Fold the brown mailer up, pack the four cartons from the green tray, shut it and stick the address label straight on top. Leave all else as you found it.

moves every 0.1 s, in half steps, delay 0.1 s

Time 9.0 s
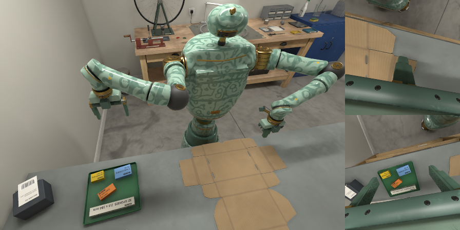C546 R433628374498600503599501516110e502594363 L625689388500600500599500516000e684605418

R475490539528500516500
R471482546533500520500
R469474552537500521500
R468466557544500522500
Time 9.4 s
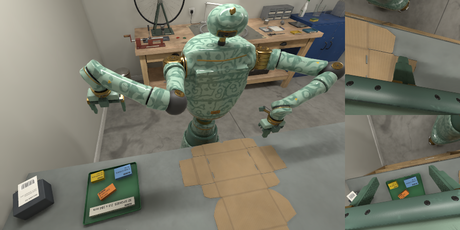C546 R428625382488597522598509517110e500601362 L625689388500600500599500516000e684605418

R466454558552500526500
R469440555556500530500
R474424549562500532500e479574506
R482410543568500534500e475580511
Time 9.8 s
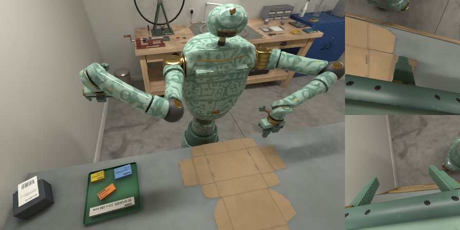C546 R421616393472580554596519522110e497611362 L625689388500600500599500516000e684605418

R491394529575500535500e474582515
R505382510581502537500
R521372484586502541500
R540374456590504542500
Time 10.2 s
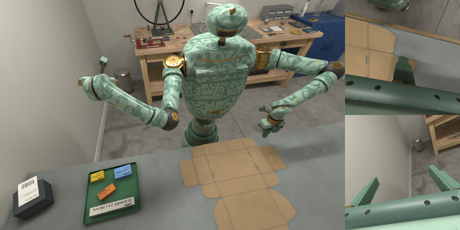C546 R419595399457534584590528535110e492627365 L625689388500600500599500516000e684605418

R560388423594506541500e468594544
R578416390598508539500e467598554
R594456362598512539500e472596560
R608500342597514538500e476592569
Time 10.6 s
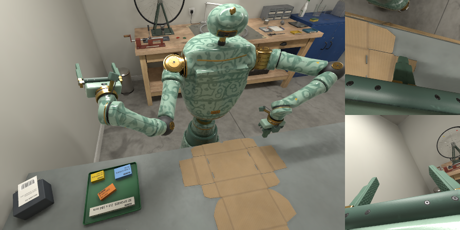C546 R430572385460463584583525550110e486645373 L625689388500600500599500516000e684605418

R619542333595518539500e467586579
R623580337591522541500e443574588
R617612356583524544500e417554592
R614638382574522555500e395530592
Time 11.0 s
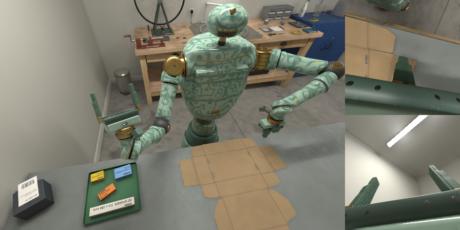C546 R454578351486411543584512553110e479663388 L625689388500600500599500516000e684605418

R614634418566508574500e381500590
R623606460560480593500e376472581
R630578492560456599500e382450568
R626568513564448594500e395436555
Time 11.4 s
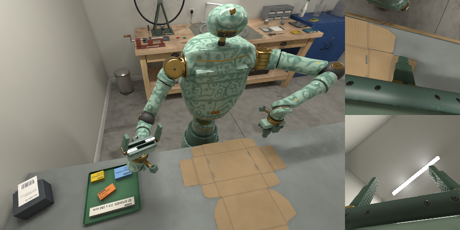C546 R479603333536407497576527558110e457664406 L625689388500600500599500516000e684605418

R614578521571454587500e407426547
R597596528575464582500e415416541
R581612537576474578500e425408536
R562618545575484572500e434402528
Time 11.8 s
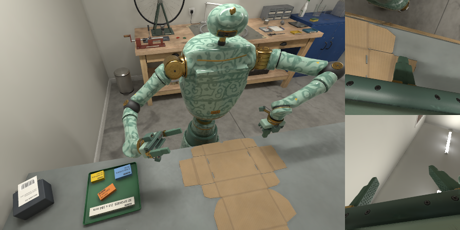C546 R503620336586452482533524591110e438650416 L625689388500600500599500516000e684605418

R550612540576496562500e446400520
R541574514567514536500e465418504
R534520476551532504500e485452493
R526484441538544480500e500484482
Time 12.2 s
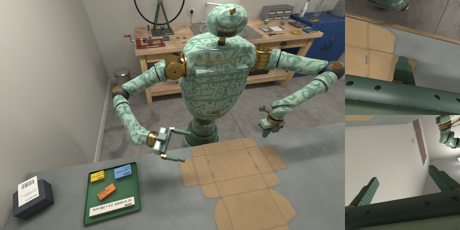C546 R515641342596502473527485595110e427632420 L625689388500600500599500516000e684605418

R519476425533548470500e509502474
R512488424536548473500e513508469
R510508435544546479500
R513530451549540486500
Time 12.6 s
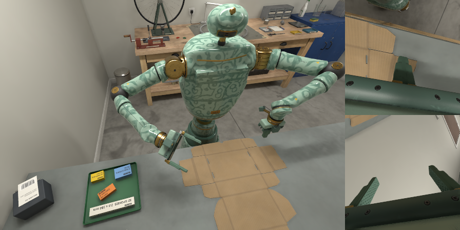C546 R520639328583499445549454574110e428631415 L625689388500600500599500516000e684605418

R516548469553534493500e516508469
R519564487557528501500e517506467
R523576509558522510500e516500466
R523578525555516515500
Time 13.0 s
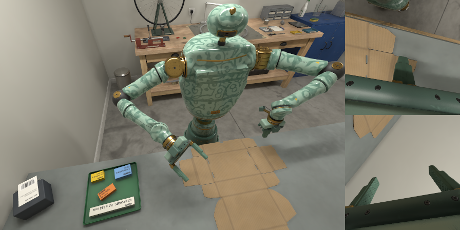C546 R523649321567520429560430538110e432633409 L625689388500600500599500516000e684605418

R522580542554510520500
R519578558555502525500
R514572570552498528500e514486468
R509564579548494530500e514482468
